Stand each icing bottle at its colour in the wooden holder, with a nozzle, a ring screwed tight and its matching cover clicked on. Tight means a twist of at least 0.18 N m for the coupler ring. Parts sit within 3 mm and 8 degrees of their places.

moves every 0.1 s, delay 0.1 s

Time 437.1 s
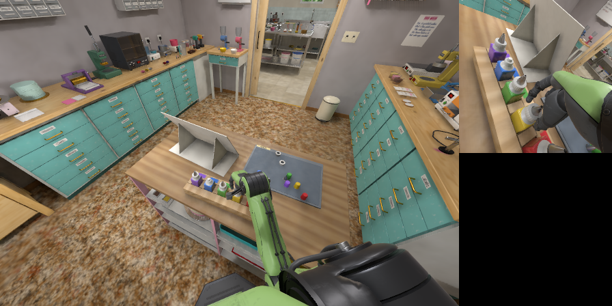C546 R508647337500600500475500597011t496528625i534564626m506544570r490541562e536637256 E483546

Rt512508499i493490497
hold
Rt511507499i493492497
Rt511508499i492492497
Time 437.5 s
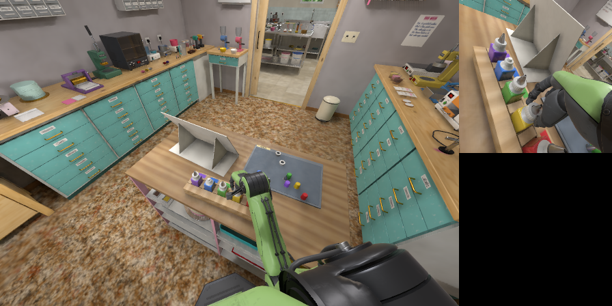C546 R508647337500600500475500597006t501531624i531560625m506544570r490541562e536637256 E483546

Rt512508498i491492496
Rt513509497i491491496
Rt513511496i492491496
Rt513513496i494489496
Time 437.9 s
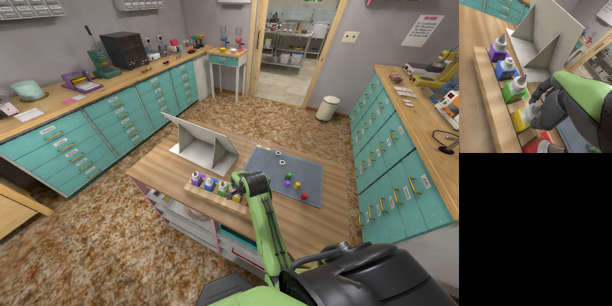C546 R508647337500600500475500597013t506526625i523564626m506544570r490541562e536637256 E483546

Ri496488497
Rt504500500i497501500
Rt502498500i499503500
Rt501495500i499505500
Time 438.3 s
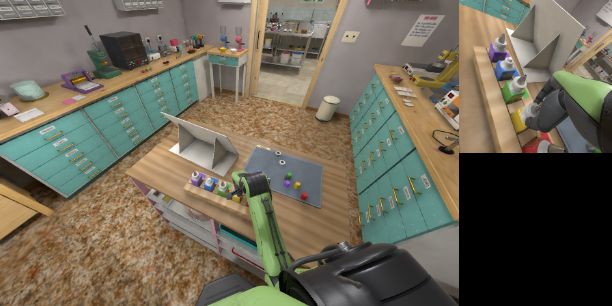C546 R508647337500600500475500597016t516525624i515567626m506544570r490541562e536637256 E483546

Rt498497500i502503500
R500500500t490499500i508501500
Rt483504500i515496500
Rt482508500i517492500
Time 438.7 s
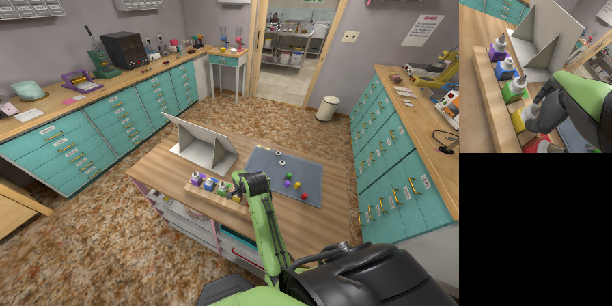C546 R508647337500600500475500597022t514521625i517571626m506544570r490541562e536637256 E483546

Rt489510499i511491499
Rt499511499i502490498
Rt507513499i494488497
Rt510513499i492487497
